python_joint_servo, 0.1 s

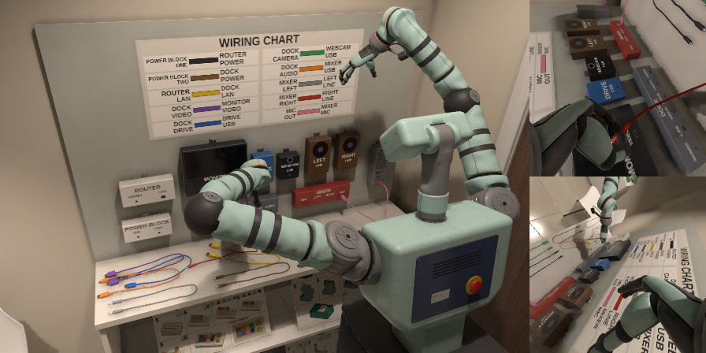R joints 142 43 -69 49 145 -117 -1, 534 -81 606, 44 -29 -85, 27 94 -19, 81, tips 13 -10 103, 18 89 104, 3 90 105. L joints 125 99 -111 127 61 -49 22, 546 322 292, 61 48 -62, -62 78 0, 0, tips 16 -31 90, 16 -46 91, 6 -38 53. Torso joints 202. Base. Camera -502 631 921, 82 -31 -48, -35 -93 1
right.servo_j([2.473, 0.757, -1.197, 0.848, 2.526, -2.040, -0.024])
right.gripper.move(0.081)
right.move_thumb(0.013, -0.010, 0.103)
right.move_index(0.018, 0.089, 0.104)
right.move_middle(0.003, 0.090, 0.105)
left.servo_j([2.174, 1.722, -1.938, 2.214, 1.068, -0.853, 0.383])
left.gripper.move(0.000)
left.move_thumb(0.016, -0.031, 0.090)
left.move_index(0.016, -0.046, 0.091)
left.move_middle(0.006, -0.038, 0.053)
torso.move(0.202)
base.move(0.000, 0.000, 0.000)

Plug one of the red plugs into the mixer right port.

left.servo_j([2.133, 1.630, -1.902, 2.211, 0.994, -0.764, 0.369])
left.move_thumb(0.018, -0.047, 0.080)
left.move_index(0.020, -0.030, 0.078)
base.move(0.000, 0.000, 0.001)
